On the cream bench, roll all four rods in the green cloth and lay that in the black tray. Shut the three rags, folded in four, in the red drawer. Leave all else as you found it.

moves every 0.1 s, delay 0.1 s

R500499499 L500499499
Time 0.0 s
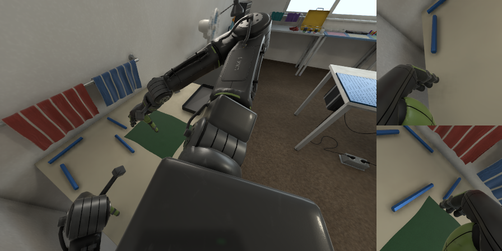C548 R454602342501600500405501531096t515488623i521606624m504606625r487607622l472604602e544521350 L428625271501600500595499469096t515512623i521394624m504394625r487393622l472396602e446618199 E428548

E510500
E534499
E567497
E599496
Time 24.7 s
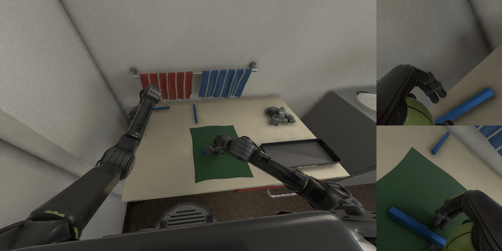C551 R539637325500600500491500600028t515525625i524568625m507569625r490540564l479539559e607605264 L438630365500600499600500494034t515478625i524429625m507429625r490460566l479461560e443599291 E494550

R500489499r500500502
R498482502500499499500
R497476505500496499500
R495477511501492499500
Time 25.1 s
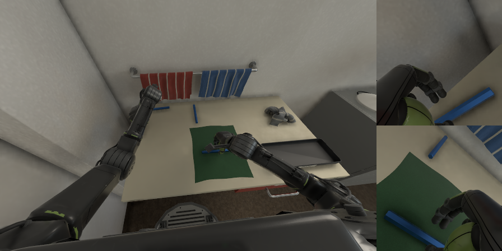C551 R538632326500600500490500599032t515524625i524570625m507571625r490540566l478539559e607604266 L438630365500600500600500494034t515478625i524429625m507429625r490460566l479461560e443599292 E494550

R493483517501488498500
R492488520501485498500
R492492520501484497500
R492494520502484497500
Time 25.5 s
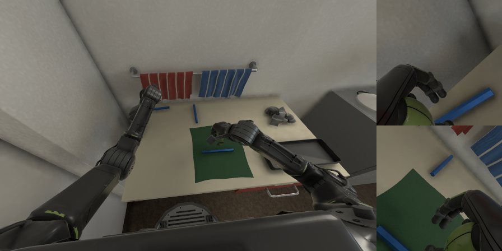C551 R536626334503600502471499596032t515523625i524570625m507571625r490540566l478539559e606601273 L438630365500600499600500494034t515478625i524429625m507429625r490460566l479461560e443599291 E494550

R492495520502484498500
R492495520501484498500
R492496520501484498500
R492497520502484498500
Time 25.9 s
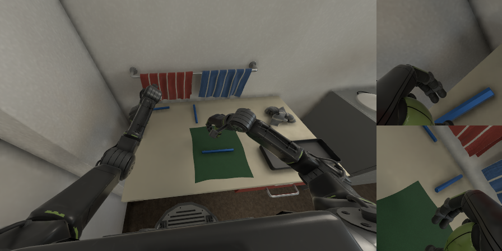C551 R533624343506600504448500585032t515523625i524570625m507571625r490540566l478539559e605597280 L438630365500600500600500494034t515478625i524429625m507429625r490460566l479461560e443599291 E494550

R491497521502484498500
R491497521502484498500
R491498521502483498500
R491499522502483498500
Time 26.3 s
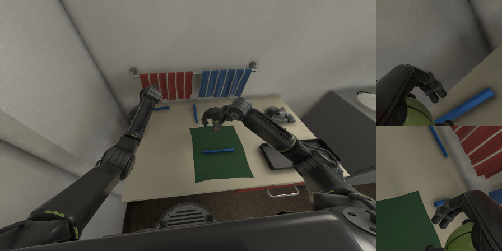C551 R529623353508599508429500570032t515523625i524570625m507571625r490540566l478539559e602594287 L438630365500600500600500494034t515478625i524429625m507429625r490460566l479461560e443599291 E494550

R491499522502484498500
R491500523502484498500
R489501523502484499500
R489503523502484499500
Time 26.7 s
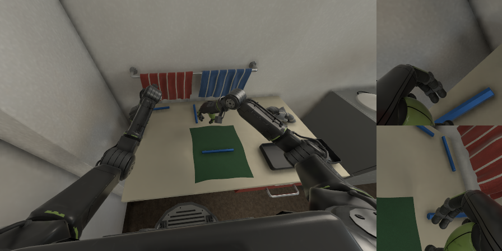C551 R525624363508599512413500550032t515523625i524570625m507571625r490540566l478539559e596591294 L438630365500600500600500494034t515478625i524429625m507429625r490460566l479461560e443599291 E494550

R490504523502484499500
R489505524503484499500
R489505524503484499500
R489506524503483499500
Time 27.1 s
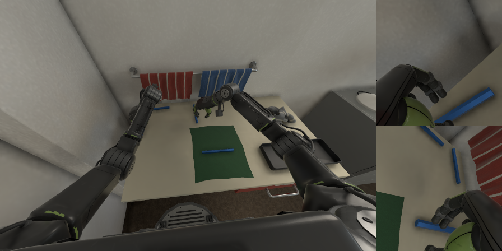C551 R521626374505598517404500528032t515523625i524570625m507571625r490540566l478539559e587589301 L438630365500600500600500494034t515478625i524429625m507429625r490460566l479461560e443599291 E494550

R489507525503483500500
R489508524503485500500
R490508522503487499500
R492507517502489499500
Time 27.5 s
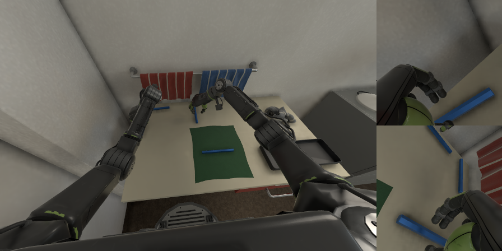C551 R516630385501598521400500504032t515523625i524570625m507571625r490540566l478539559e573584309 L438630364500600500600500494034t515478625i524429625m507429625r490460566l479461560e443599291 E494550

R494504512502492500500
R497502506502495500500
hold
hold
